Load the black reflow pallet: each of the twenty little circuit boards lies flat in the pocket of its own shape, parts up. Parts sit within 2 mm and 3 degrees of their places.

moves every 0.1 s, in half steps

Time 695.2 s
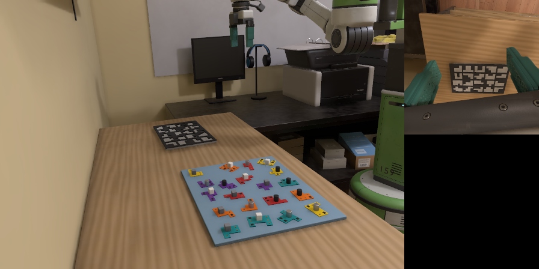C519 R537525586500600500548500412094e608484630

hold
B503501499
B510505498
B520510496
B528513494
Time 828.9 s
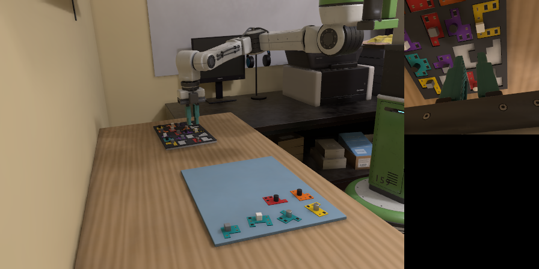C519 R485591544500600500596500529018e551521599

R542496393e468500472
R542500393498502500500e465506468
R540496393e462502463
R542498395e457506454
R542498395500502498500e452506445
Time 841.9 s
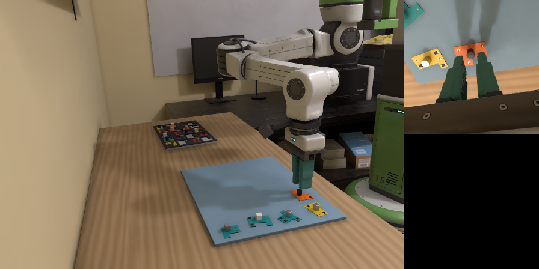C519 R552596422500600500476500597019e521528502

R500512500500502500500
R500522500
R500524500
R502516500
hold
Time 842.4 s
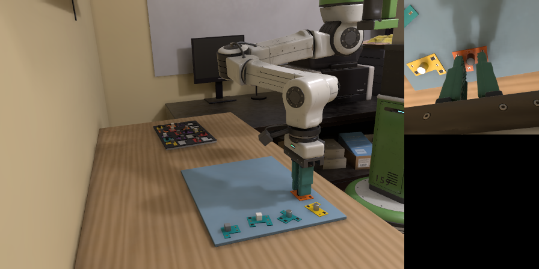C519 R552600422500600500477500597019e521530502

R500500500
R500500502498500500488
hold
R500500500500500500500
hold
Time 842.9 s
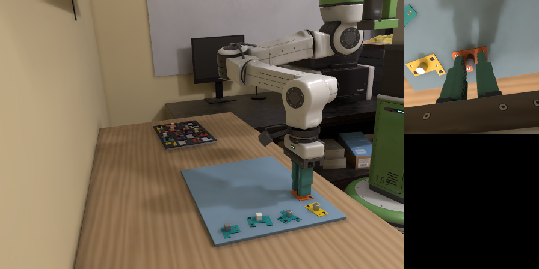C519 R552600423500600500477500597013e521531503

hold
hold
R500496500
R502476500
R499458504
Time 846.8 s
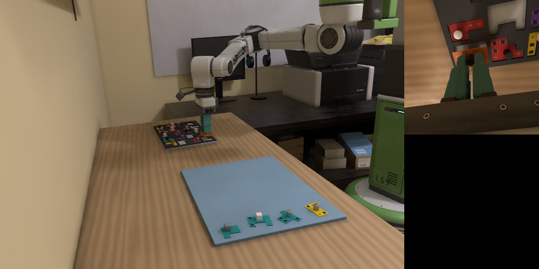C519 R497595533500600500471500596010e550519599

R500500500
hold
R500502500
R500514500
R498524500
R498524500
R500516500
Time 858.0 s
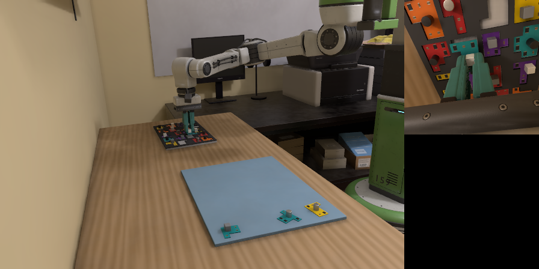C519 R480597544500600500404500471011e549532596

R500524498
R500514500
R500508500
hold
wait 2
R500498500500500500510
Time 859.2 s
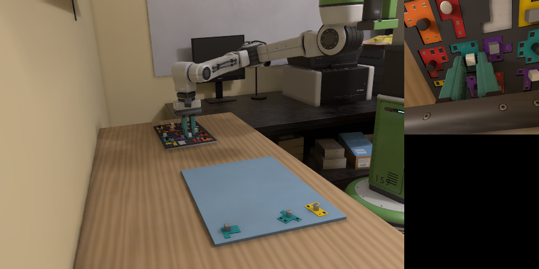C519 R480600544500600500404501471019e549535595

R502488500
R502468500e499478504
R502458490500498502500e496474501
R505462472500494500500e489478494
R510474441500486500500e475486480
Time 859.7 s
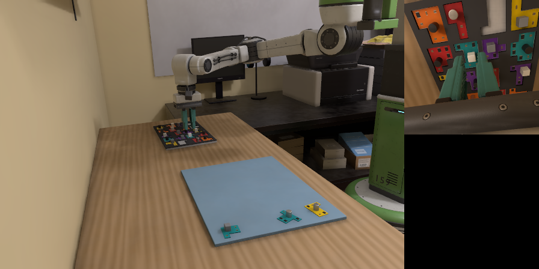C519 R481593540500600500405500468019e548530595

R513482409500478500500e463492465
R517488389500472500500e455494454
R518492383500470500500e450496445
R519494384500470500500e451498441
R519496384500468500500e450502433
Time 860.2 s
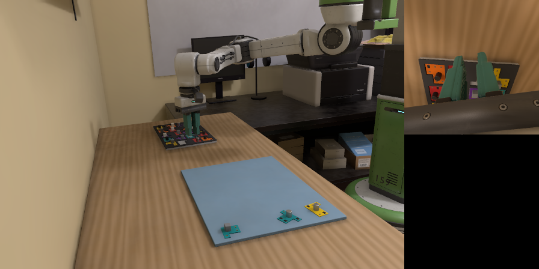C519 R485590511500600500416500445019e536529583

R517496383500468500500e451502427
R517498383498468500500e452498421
R517500385498468500500e457500420
R519498386500468500500e460500414
R519498384500468500500e463498409
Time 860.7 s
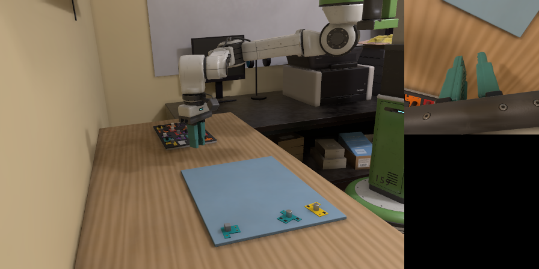C519 R490590481500600500436500423019e525529562

R517498383500468500500e467494405
R517500385498468500500e473498404
R517498385498468500500e480498403
R517500385500468500500
R517500383500468502500
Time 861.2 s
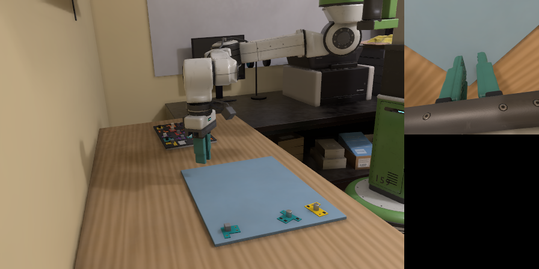C519 R494590450501600501461501408019e518528536

R519500384500468502500
R519500386498468500500e504496393
R517502385498468500500e510492390
R517502385500468502500e519492388
R519504384500468502500e528500381
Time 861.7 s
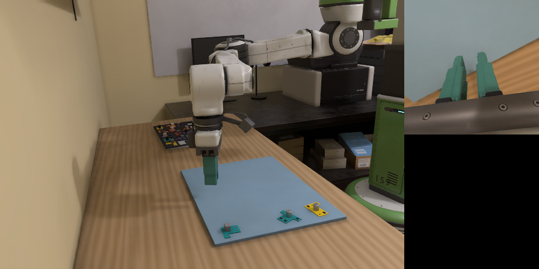C519 R499591420500600500489500401019e520527506

R517504383500468500500e540500381
R517508387500470500500e550500383
R516512393500470502500e559500380
R513516411498474502500
R509520437498482502500
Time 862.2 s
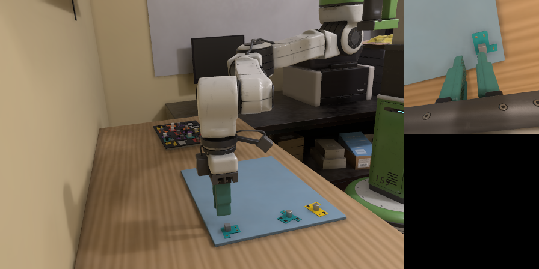C519 R503594393500600500515500401019e533528475

R504520464500490500500
R502512486
hold
R498498502
hold
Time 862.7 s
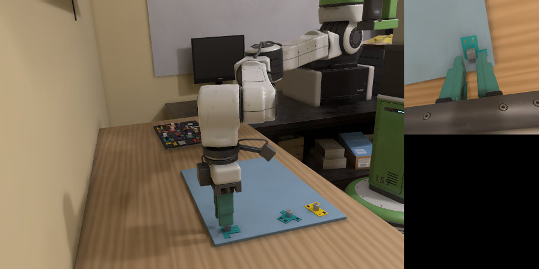C519 R504596390500600500518500402019e538529469

hold
R500512500
R500524498
R500524498
R500514500
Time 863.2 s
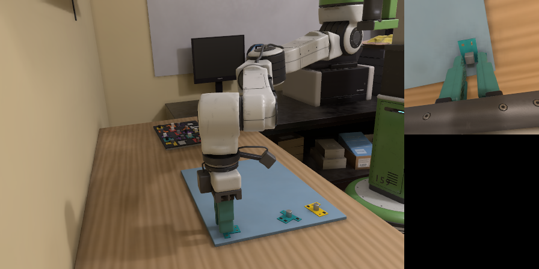C519 R504600390500600500518500402019e539531468

hold
R500502500
hold
R500500500500500500488
hold
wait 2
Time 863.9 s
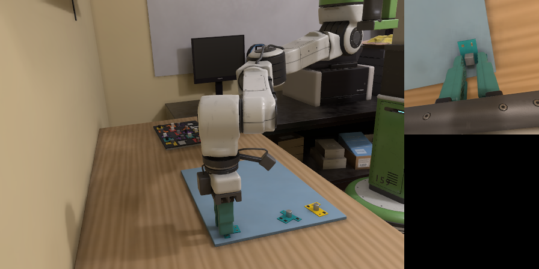C519 R504600390500600500518500402018e539532468

hold
R502498500
hold
hold
R500488500
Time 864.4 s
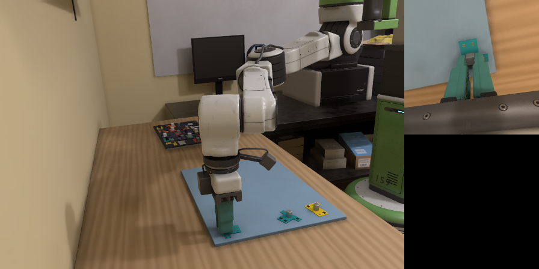C519 R504600390500600500518500402011e539532468

R500466500
R498456510500498500500
R497462530500494500500e464480547
R492474560500488500500e444482580
R489482591500480500500e433488612
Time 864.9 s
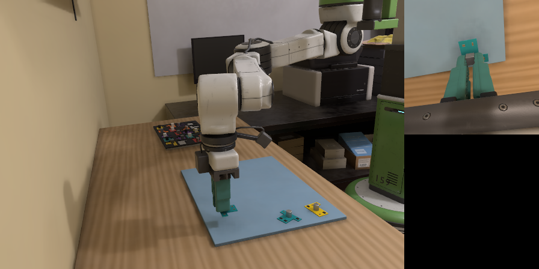C519 R503592398499600500524500403011e532527477

R487490611500476498500e436498627
R486492619500472498500e446496627
R486494617500470498500
R486496617500470500500
R486498617500470500500
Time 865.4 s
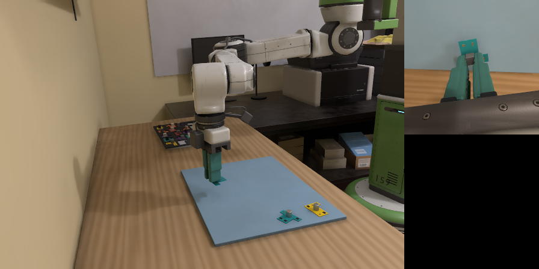C519 R499590429499600499548500412011e519527510

R486498619500470498500e487498613
R486498617502470498500e495490613
R484498617502470500500e502494608
R484500617500468500500e508494607
R486500617500470498500
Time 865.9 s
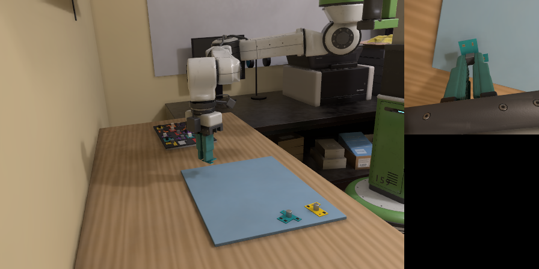C519 R495590460500600499570500429011e518526540

R486500617500470498500
R487498615502470500500
R487498615502470500500e533490597
R487500615500470500500e537484593
R484500617500470500500
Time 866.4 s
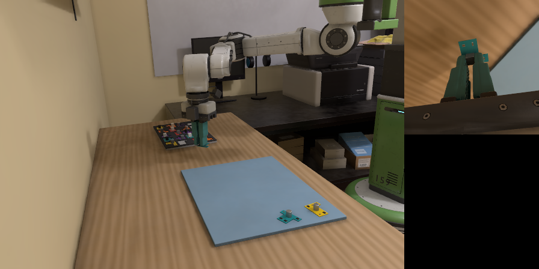C519 R492590490500600499587500450011e526524566

R484500617500470500500
R487500615502470500500
R486500617502470500500e549490571
R484498617500470500500e552488567
R484498617500470500500e554492564
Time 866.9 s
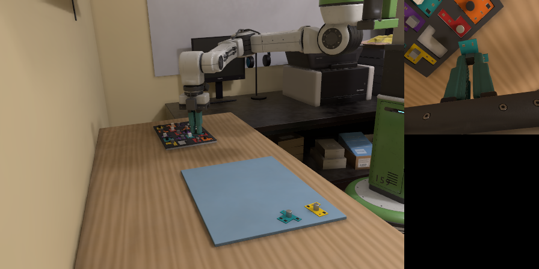C519 R488590518500600500596500473011e539522587

R487502615500470500500e553492558
R487502615502470500500
R486502617502470500500
R486500617500470500500
R486502617500470500500e547496536
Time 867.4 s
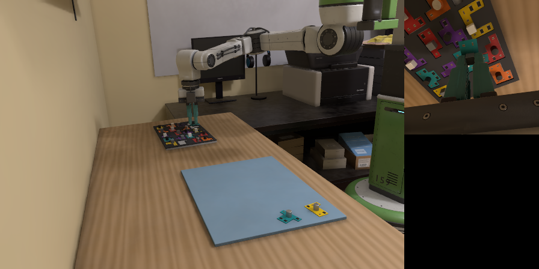C519 R484590551500600499600500503011e553522600

R485504615502470500500e540494529
R485508613502470500500e535494524
R488512608500472500500e529502519
R489514591500476500500
R491520563502484500500
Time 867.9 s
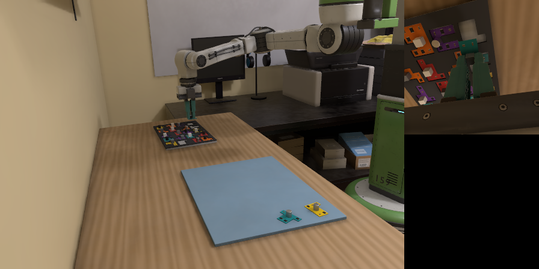C519 R481593578501600500597500526011e561521606

R496522536502490500500
R500510514
hold
hold
hold
R500512498
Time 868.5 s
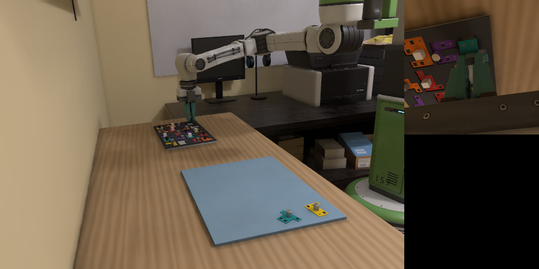C519 R481596581500600500596500529011e562523606

R500526498
R500526498
R500514500
R500506500
hold
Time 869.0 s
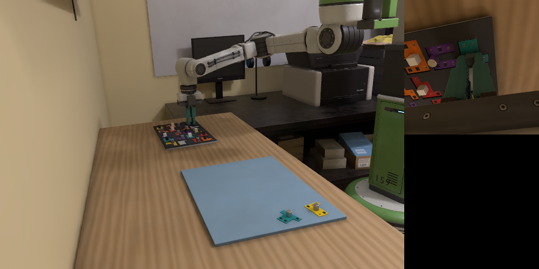C519 R481600581500600500596500529011e561526606

hold
hold
R500500500500500500510
R500500500500500500508
hold
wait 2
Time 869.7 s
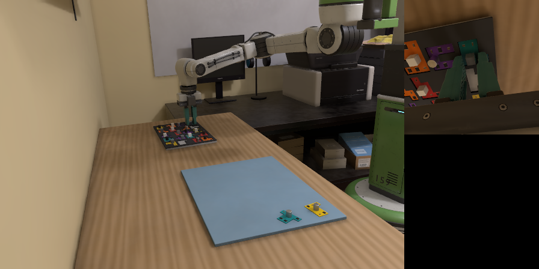C519 R481601581500600500596500529019e561526606

hold
R500486500
R500466500
R504456490e505470505
R509462473500504500500e500472502
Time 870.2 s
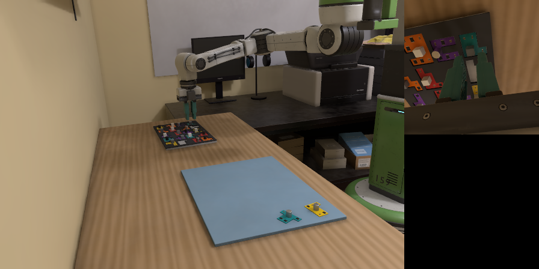C519 R481594579500600500596500529019e562523606

R517474444500510500500e498484500
R526482415500514500500e496492497
R534488394500518500500e487496492
R535492388498520500500e478496486
R535496388498522500500e471498481
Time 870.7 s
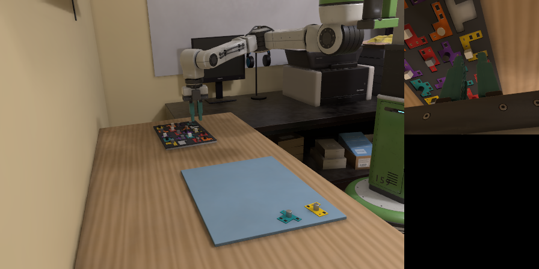C519 R488591555500600500599500514019e559520605

R535496390500522500500
R535494388500522500500
R535498388498522500500
R535500388498522500500e452508460
R535500390500522498500e449502455
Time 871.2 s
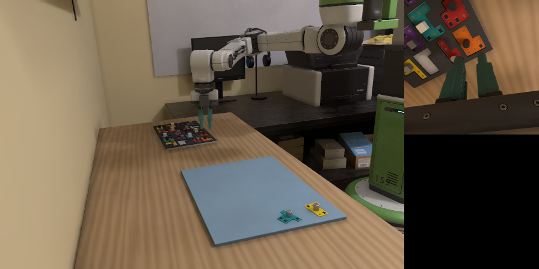C519 R497590526500600500600500494019e549522597

R535498390500520498500e444502446
R535498388500520500500
R535500388498522500500
R535500388498522500500
R535500390500522500500e446508422
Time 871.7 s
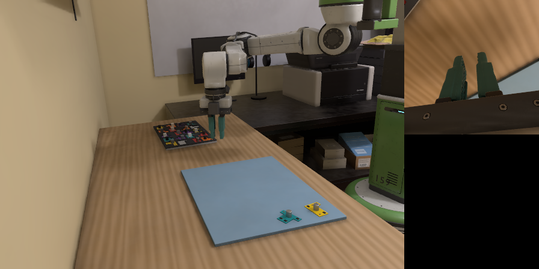C519 R506590500500600500597500477019e534525581

R535498390500522500500e447504414
R535500390498522500500e452508409
R535500388498522500500e457512406
R535500388500522500500e462512402
R535500390500522500500e467510395
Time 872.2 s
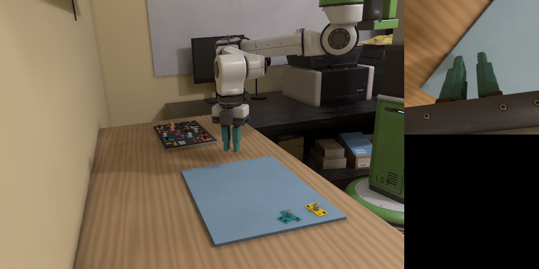C519 R516590468500600500590500457019e522527557

R535498390500520500500e473508392
R535500390498520500500e481508395
R535500388498522500500e488508392
R535500388500522500500e494508391
R537502389500522500500e501506387
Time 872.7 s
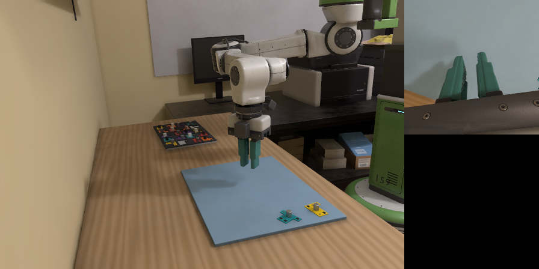C519 R525590439500600501580500440019e517528528

R535502390500522500500e508506392
R535504390498520502500e515502389
R535504390498520502500
R534506392500520500500
R531510398500520500500
